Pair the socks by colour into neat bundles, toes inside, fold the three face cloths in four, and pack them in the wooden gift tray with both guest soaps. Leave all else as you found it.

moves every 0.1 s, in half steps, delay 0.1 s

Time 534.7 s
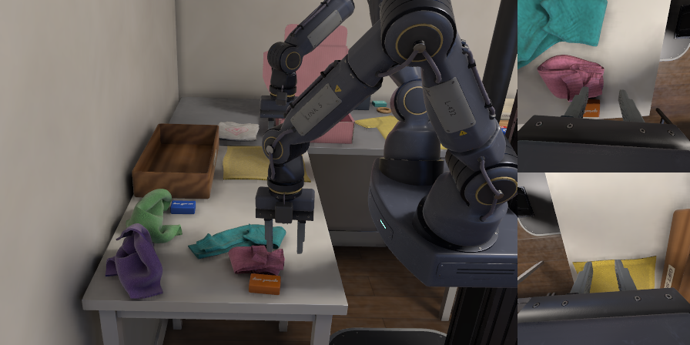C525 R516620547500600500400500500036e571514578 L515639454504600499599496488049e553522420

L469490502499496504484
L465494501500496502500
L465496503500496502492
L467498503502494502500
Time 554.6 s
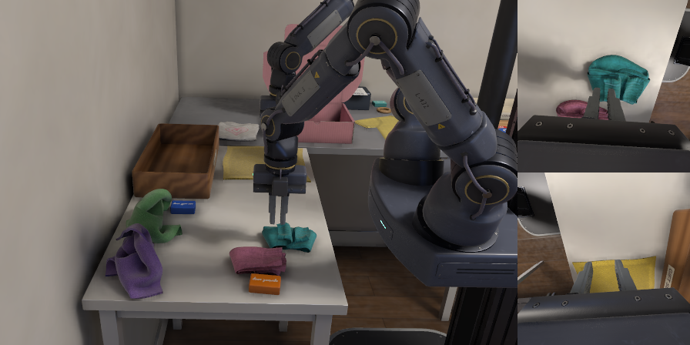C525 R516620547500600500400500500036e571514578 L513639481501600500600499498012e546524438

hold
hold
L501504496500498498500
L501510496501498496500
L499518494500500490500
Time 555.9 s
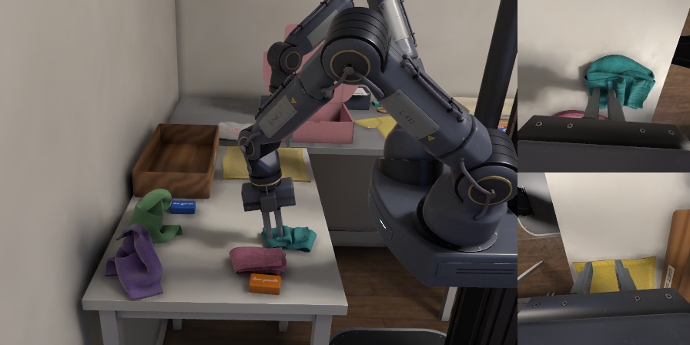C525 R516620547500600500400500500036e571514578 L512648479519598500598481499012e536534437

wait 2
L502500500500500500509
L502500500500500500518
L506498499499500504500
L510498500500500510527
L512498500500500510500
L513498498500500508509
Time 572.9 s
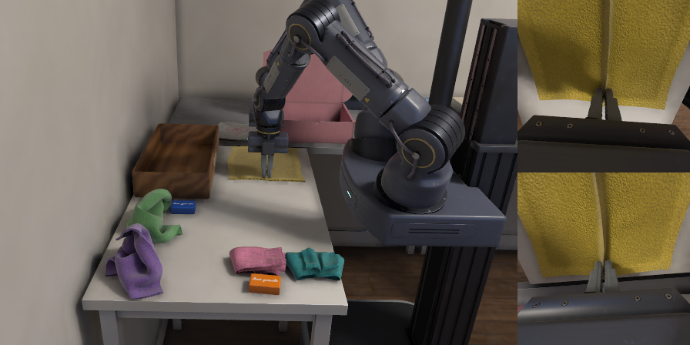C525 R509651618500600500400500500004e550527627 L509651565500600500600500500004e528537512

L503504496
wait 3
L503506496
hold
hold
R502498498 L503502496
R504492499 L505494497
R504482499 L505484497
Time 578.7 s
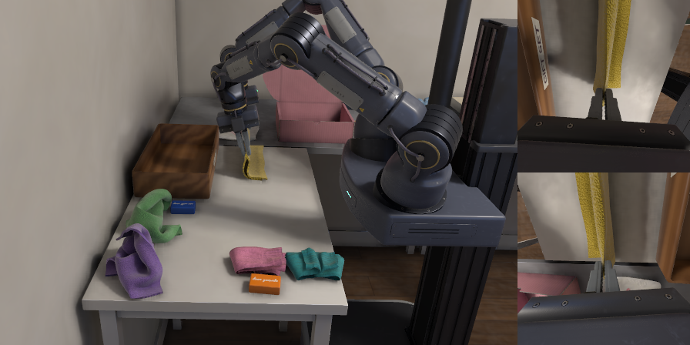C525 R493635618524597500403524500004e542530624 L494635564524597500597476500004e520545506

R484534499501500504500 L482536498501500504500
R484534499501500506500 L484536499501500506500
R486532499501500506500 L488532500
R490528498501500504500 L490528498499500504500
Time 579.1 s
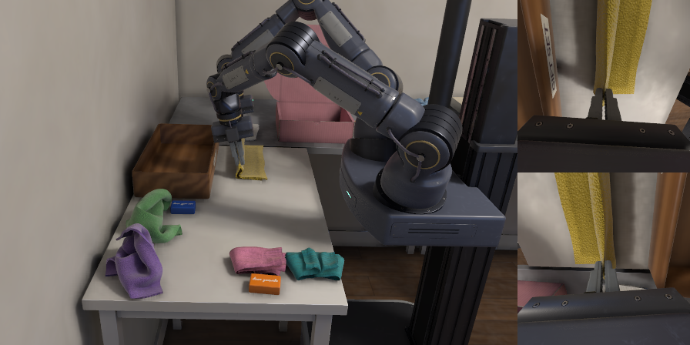C525 R489642618520598500402520500004e538535625 L489643564521598500598479500004e518549508

R494518499 L493520496499500504500
R498512500500500502500 L498512498
L502504498502500502500
R502500498
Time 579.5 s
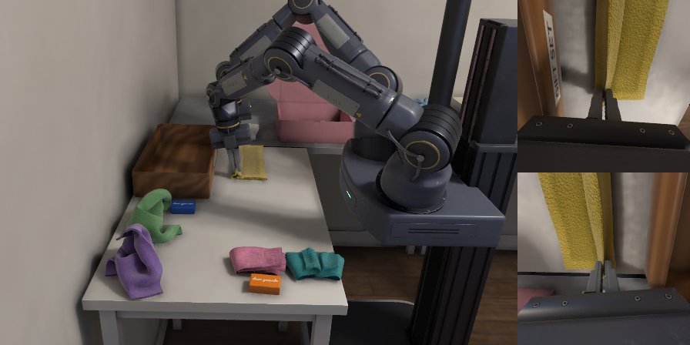C525 R487647618518598500402518500004e535537625 L487647564518598500598482500004e518552509

L500498498
hold
hold
R502494498 L502494498
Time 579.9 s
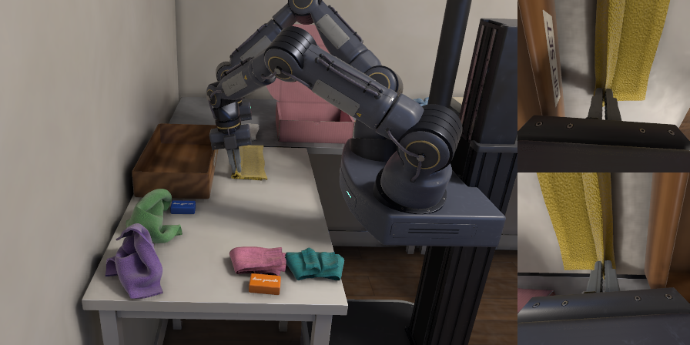C525 R487647618518598500402518500004e535538626 L487648564518598500598482500004e518552508

R500488498500500502500 L500488498
R498478498 L498478500500500502500
R496468499501500504500 L496468499499500504500
R496460499501500506500 L494460499499500506500
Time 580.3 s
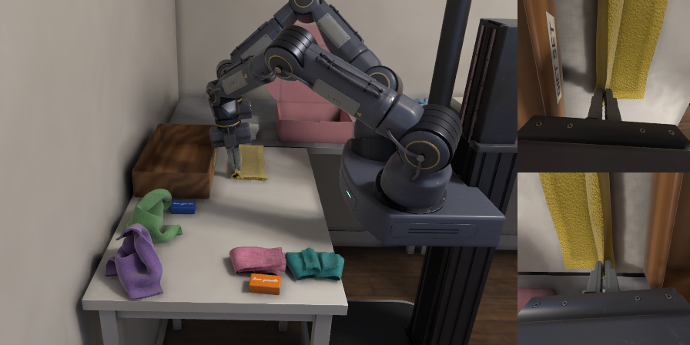C525 R487645618517599500401517500004e537536625 L487646564517599500599483500004e518551508

R496456497501500506500 L495456497500500508500
R496454497501500506500 L496452499500500508500
R495452497500498508500 L496452499500500508500
R496452499500498510500 L496454499498500510500
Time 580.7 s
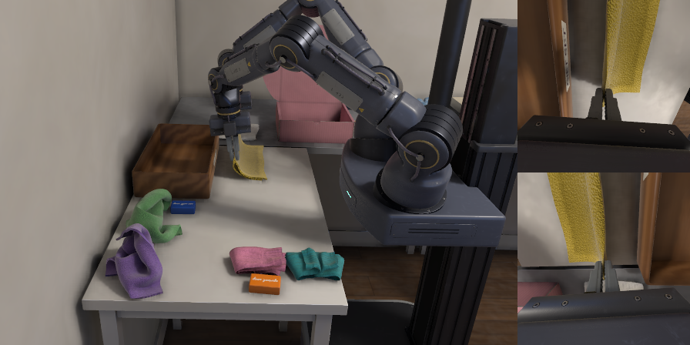C525 R486637618512599500401512500004e541531624 L486637565512599500599488500004e521545507

R498454498500500510500 L498454498500500510500
R498452498500500512500 L498452498500500512500
R498452498500500512500 L498452498500500512500
R502458500500500518500 L500458498500500518500
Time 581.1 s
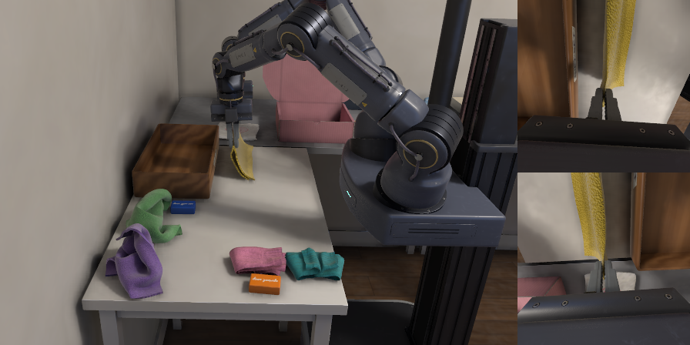C525 R485628618505600500400505499004e547526623 L485627565506600500600494500004e525539506

R506466499500500522500 L507466497500500522500
R521476498499500524500 L521476498501500525500
R535488499500500522500 L535488499500500522500
R541496498500500518500 L541498498500500518500
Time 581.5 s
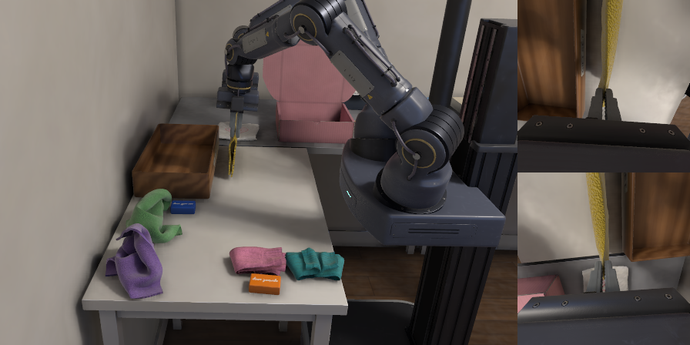C525 R486621618491600500400491499004e557519622 L486620565491600500600509501004e531530505

R541502498501500516500 L543502498501500516500
R539510498501500515500 L539510498499500514500
R537518499499500514500 L537518499500500512500
R535526501500500512500 L533528498500502510500
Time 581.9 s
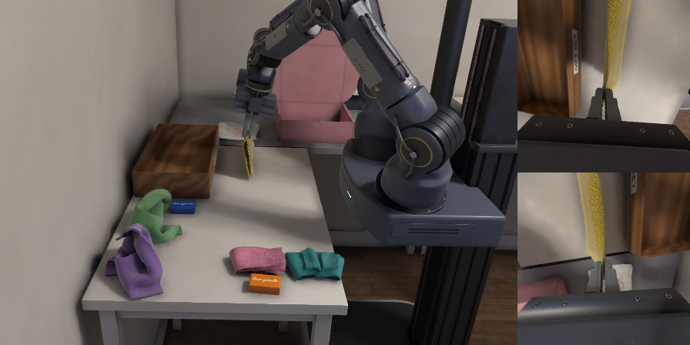C525 R494621618479598500402479499004e568515620 L495621565479598500598521501004e539523506

R533530498500500510500 L533530498500502510500
R531528496500500508500 L533530497500500510500
R533528498500500508500 L533528497500500510500
R535528499500500508500 L533526497500500508500
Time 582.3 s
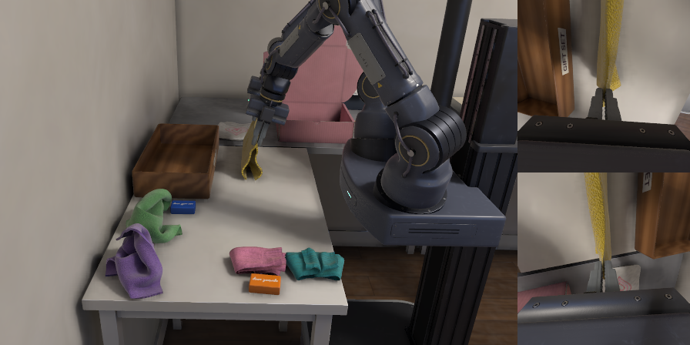C525 R501627618472596500404472499004e571514620 L501627565472596500596528500004e544522510

R537528499500500508500 L535526499500500508500
R535526499500500508500 L535528499500500508500
R535524499500500508500 L537526499500500508500
R535526499501500506500 L537526497501500506500
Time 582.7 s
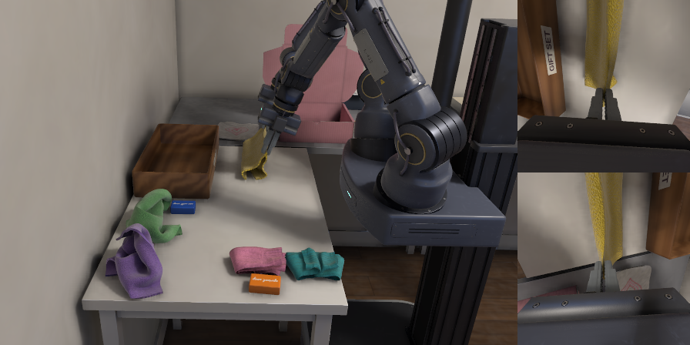C525 R508634618467594500406467499004e572513620 L508633565467594500594533500004e549521515

R535526499501500506500 L535524497499500506500
R537526497500500508500 L535526497498500508500
R538524495500500508500 L537526499500500508500
R537522497500500508500 L537524497500500508500
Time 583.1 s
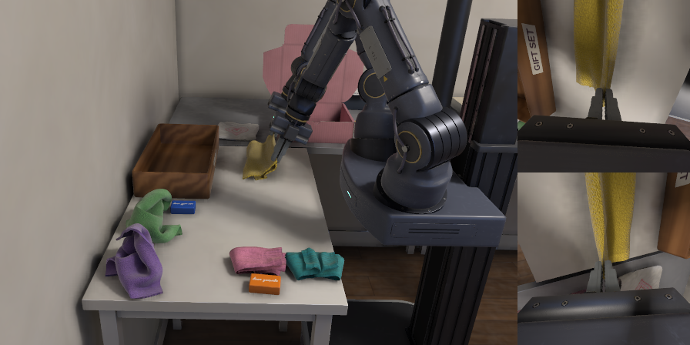C525 R515640618462593500407462499004e568513618 L515639565463593499593537500004e556521522

R536522501501502506500 L537522497500500508500
R540522502501502506500 L539522500
R541520500 L541522498
R539518500 L537518497
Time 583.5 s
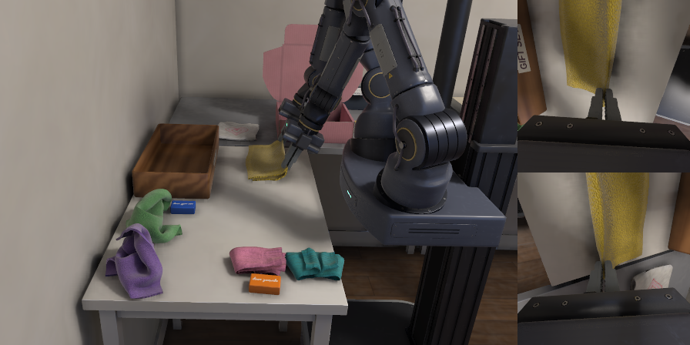C525 R523645618458591500409458500004e561514615 L523644565458591500591542500004e565523530

R533514498 L535514499
R525510499 L525508499
R515504499 L515504499
R508502500 L509502498
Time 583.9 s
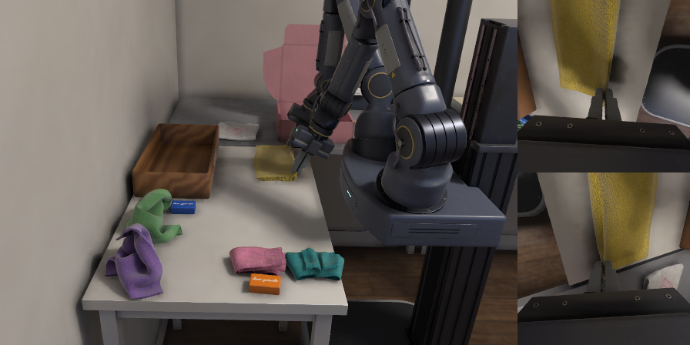C525 R529648618458591500409458500004e557516617 L529648565458591500591542500004e570524534

R504500499
hold
hold
R500498498500500500512 L500498498500500502512
hold
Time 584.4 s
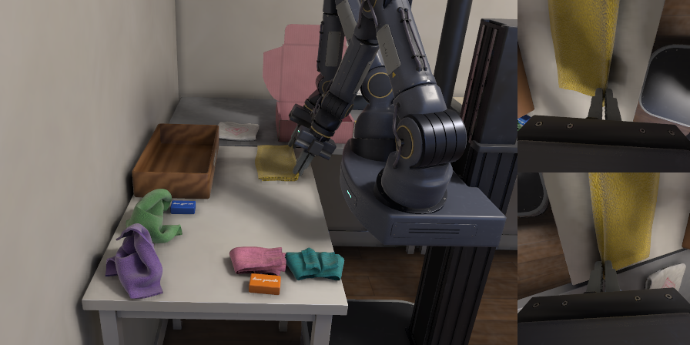C525 R530648618458591500409458500004e557517617 L530648565458591500591542500004e571524534

hold
R502498498
hold
hold
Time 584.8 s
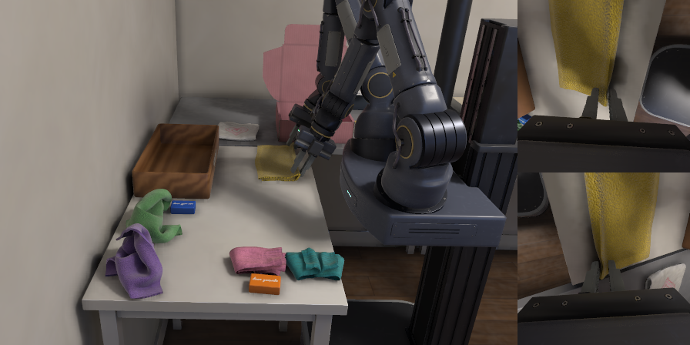C525 R530648618458591500409458500016e557517617 L530648565458591500591542500016e571524535

R502498498500500500512 L502498498500500500512
hold
R500498498
hold
R502496498
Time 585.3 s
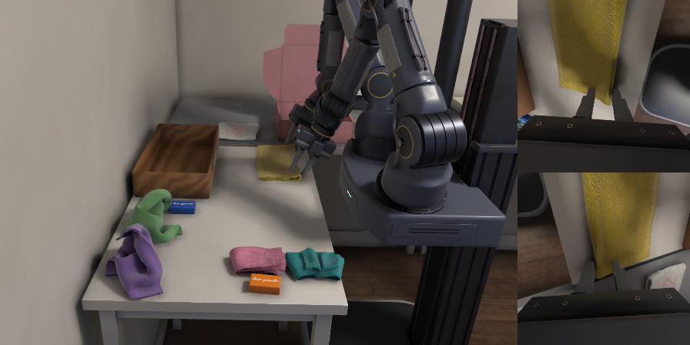C525 R530648618458591500409458500028e557517617 L530648565458591499591542500028e571524534

R504490499500500498500 L504490499501500496500
R507482497499502496503 L506482499501500494503
R507472495498502491500 L508474500502500492500
R510470492494504489500 L511470498500500492500
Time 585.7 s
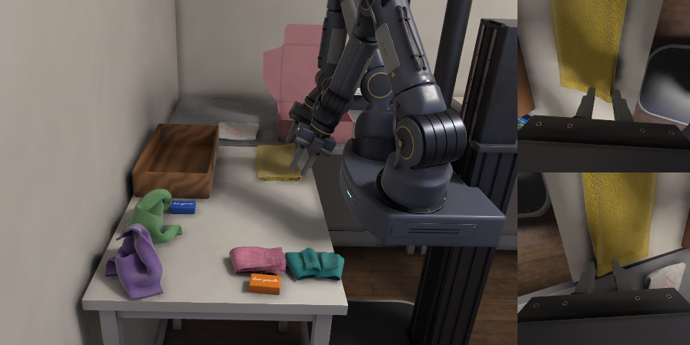C525 R531646618460592500408460501028e561515616 L531646565460592500592540500028e569523532

R509468496496504489505 L509466498500498490504
R505472505502508492500e572490508 L505470497500498490500
R501478506504510493500e553498511 L501476494502498492500
R500484498499510494500e538500512 L499480494501498494500
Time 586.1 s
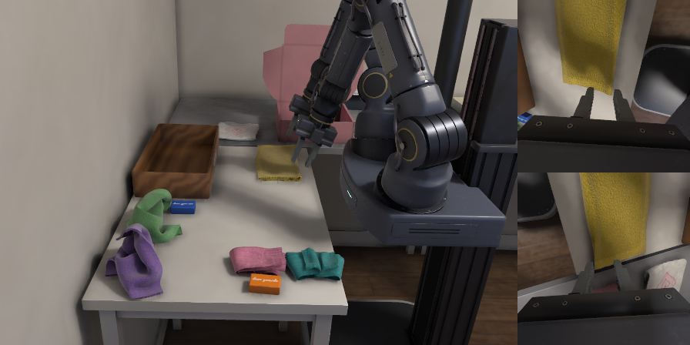C525 R532640618467594501406467505033e576511617 L532639564467594500594533501032e563519524

R500484490495508493500e527500506 L499482494501496494500
R500484490495508493500e521498498 L499484494501496494500
R498484489497508495500 L499482494501496494500
R498484487495510493503 L496480491502496492500
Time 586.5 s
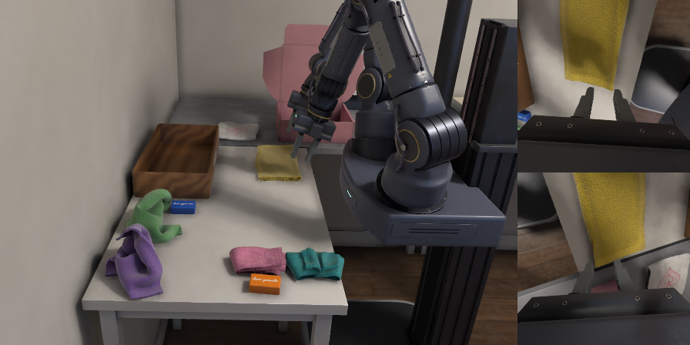C525 R532637617472596500405472512033e583510617 L532636563471596500596529503032e560517519

R493478482494520491500 L489474482502492490500
R489474475492530488504 L485470474504486489500
R487476471492534490500 L482470468504484489500
R487480473494534491500 L480474467504484491503
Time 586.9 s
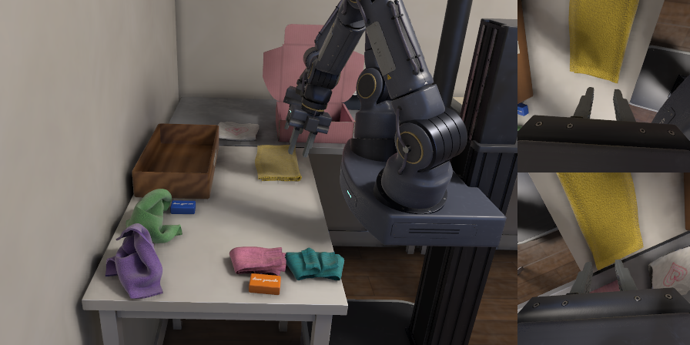C525 R530632613479598500406480529037e585509614 L529631560478598500597522511032e556515511

R485484473493534493500 L477476465504484491500
R485488473493534493504 L477476463502482492500
R487492473495534493500 L477476461502482492500
R491496474495534493500 L478476459502482492500
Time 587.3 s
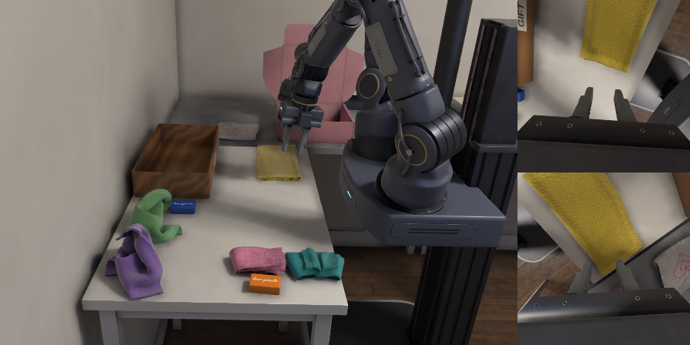C525 R527630608484599500416487552041e584509615 L524626552484599500596515523035e553513501

R491498474495536493500 L475476454504480493500
R491500476495536493504 L475476452502480492500
R491500476497536493500 L473476450502480492500
R493500476497536493500 L473478450501478494503
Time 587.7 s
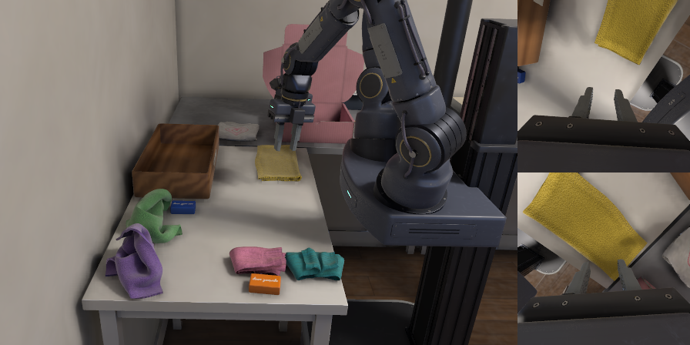C525 R525630603490599500431493572045e579511617 L519621543490600499593509537035e552512492

R492500478497536495500 L474480448501478494500
R492502478497536495504 L474480446501478494500
R493504476497536495500 L471480443503478495500
R493506476497536493500 L471482441501476496500
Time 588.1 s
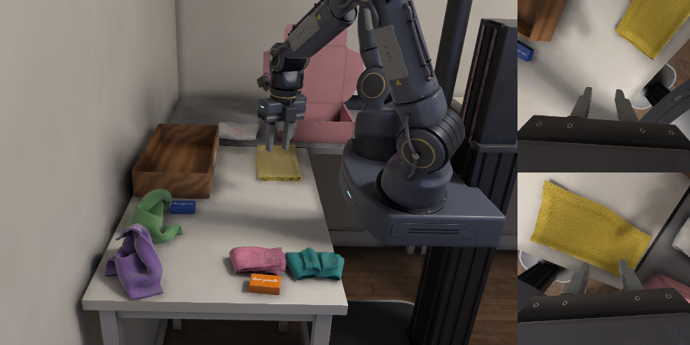C525 R523630599494600501451497587049e574512619 L513617533495600500586505551038e552511483

R492506478499536496500 L471484439501476496500
R494508480499536496504 L473486440501476496500
R496508481498538498500 L470486435501474496500
R496510481498536498500 L471488439500476498500
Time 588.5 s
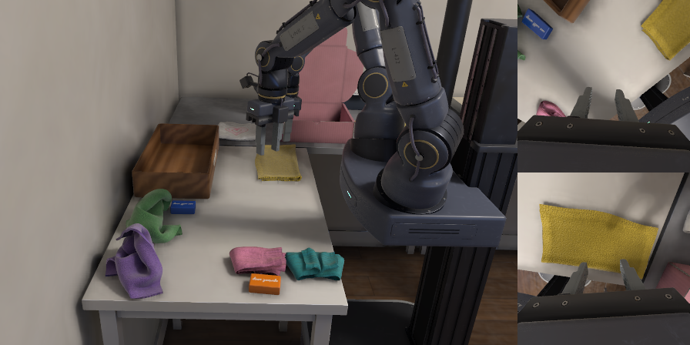C525 R521632594498600500476499597053e568514620 L507614520498600500576501565038e554510476

R495510483498532498500e472512507 L475490444500478498500
R497510485498524498500e476512507 L480494455500484498500
R498506491500516498500 L486496467498488500500
R501502494500510500503 L494496480498492500500
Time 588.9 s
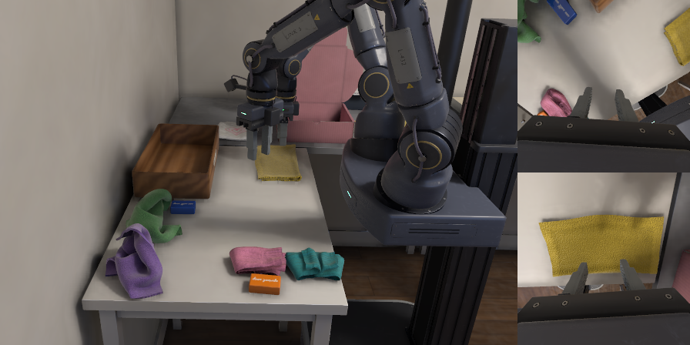C525 R520634591500600500496500600053e563516621 L501612509500600500566500575038e555510471

R502500498
R502500498500502500500 L500498498
hold
hold
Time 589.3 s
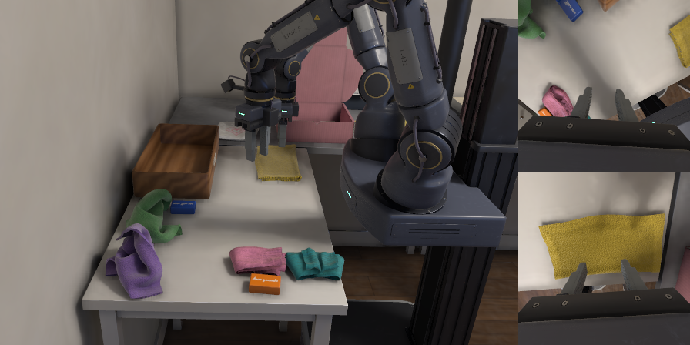C525 R520635591500600500500500600056e562517621 L501612508500600500564500577038e555510470

L502500498
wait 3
R500506500
R500516500
R498530500
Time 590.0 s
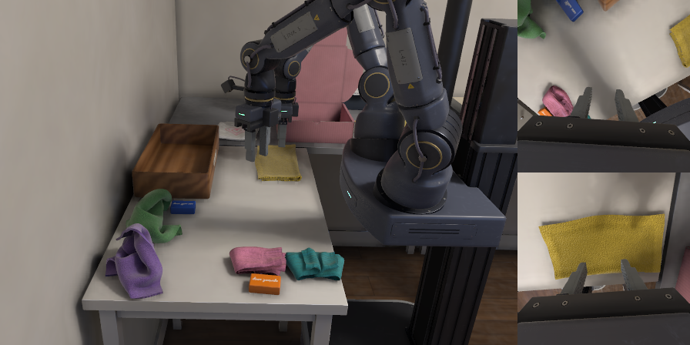C525 R520635591500600500500500600056e561517621 L501612508500600500564500577038e555510471

R496542501
R496548501
R496548501
R496538499
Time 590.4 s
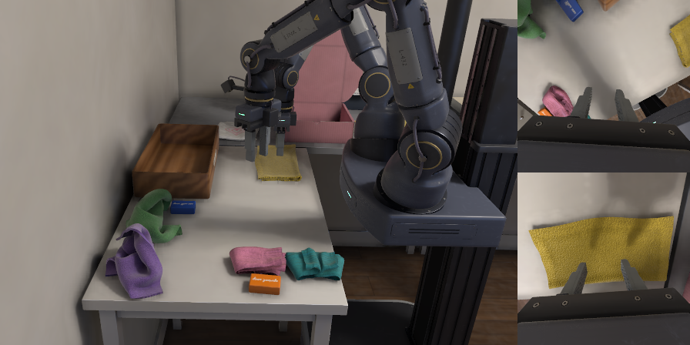C525 R519643591500600500500500600056e553521622 L501612508500600500564500577038e555510471

R498522500
R500510500
hold
hold
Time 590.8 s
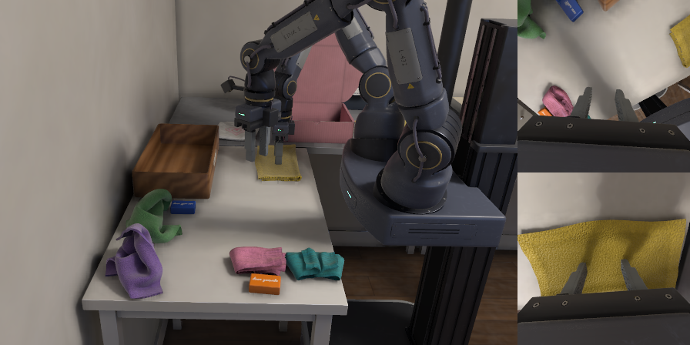C525 R518649591500600500500500600056e548525622 L501612508500600500564500577038e555510471

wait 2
R502502498
R502504500
R502504500
R502504500
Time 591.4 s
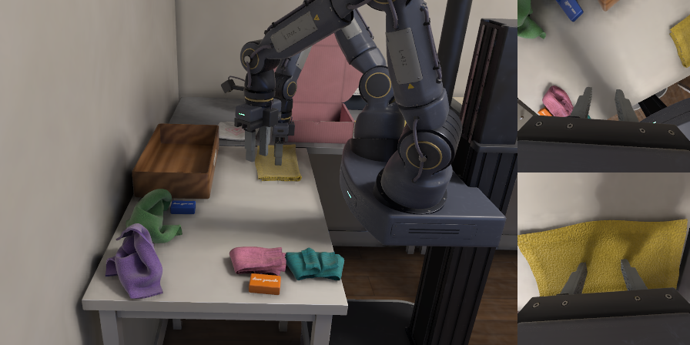C525 R518650591500600500500500600056e547525622 L501612508500600500564500577038e555510471

R502506498
hold
R502504500
R502504500500500500493
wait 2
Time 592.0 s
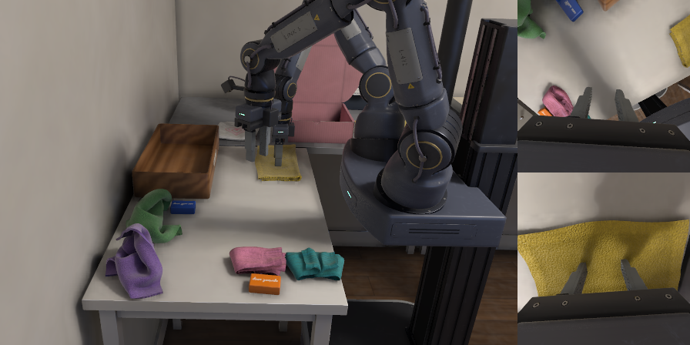C525 R518651591500600500500500600056e546526622 L501612508500600500564500577038e555510471

R502502498500500500504
hold
R502504500
R502504500500500500494
hold
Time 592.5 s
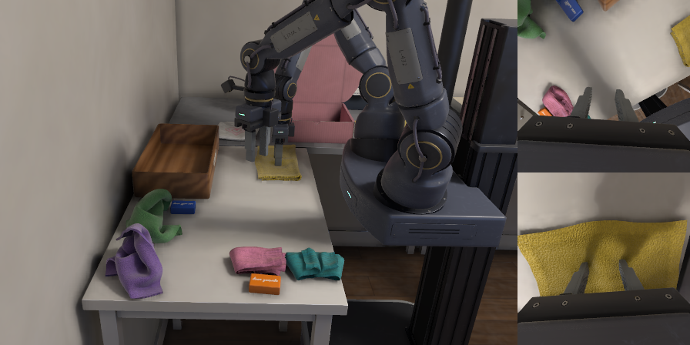C525 R518651591500600500499500600050e546526622 L501612508500600500564500577038e555510471

hold
hold
hold
hold
R502502500500500500494
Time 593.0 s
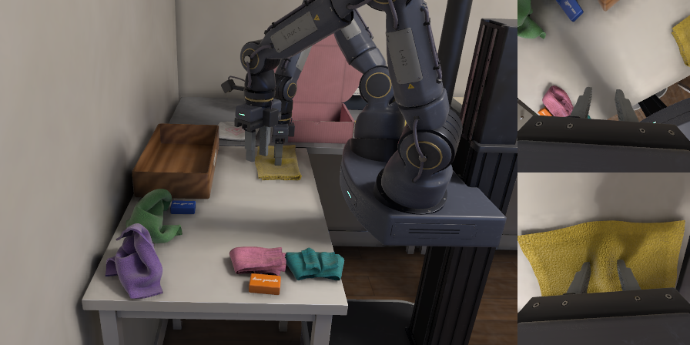C525 R518651591500600500499500600043e546526622 L501612508500600500564500577038e555510471

hold
R502504500
hold
R502504500500500500494
hold
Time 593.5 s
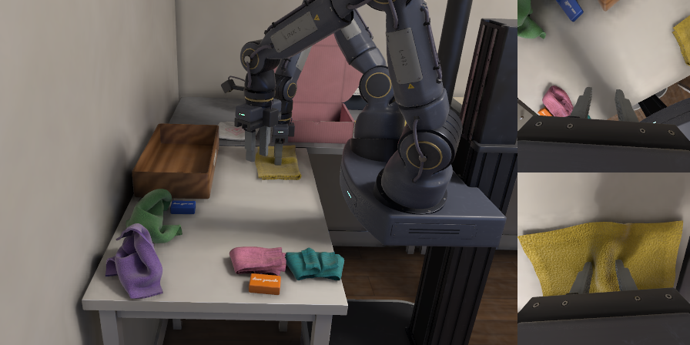C525 R518651591500600500499500600038e546526622 L501612508500600500564500577038e555510471

R502502500
hold
R502504500500502500493
hold
hold
